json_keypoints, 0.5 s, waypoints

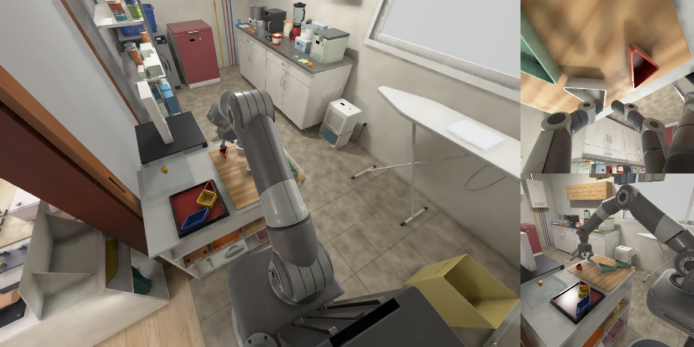R 808 -50 97, 32 -27 -91, 67 74 3, 12, tips 0 -19 175, 30 124 157, 0 17 178, -30 125 157. Base. Camera 10 126 815, 57 -24 -79, -39 -92 0
{"arm": {"points": [769.2, -17.9, 206.1, 797.2, -61.6, 96.7, 819.0, -37.8, 97.6], "thumb": [0.0, -18.8, 175.3], "index": [30.3, 124.4, 157.1], "middle": [0.0, 16.9, 177.8], "ring": [-30.3, 124.5, 156.7]}, "base": [0.0, 0.0, 0.000]}

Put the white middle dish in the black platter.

{"arm": {"points": [795.9, -44.7, 196.1, 824.2, -91.0, 87.8, 846.4, -67.0, 88.3], "thumb": [0.0, -19.0, 175.3], "index": [30.3, 124.8, 157.5], "middle": [0.0, 16.6, 177.7], "ring": [-30.3, 124.0, 157.4]}, "base": [0.2, 0.0, 0.000]}
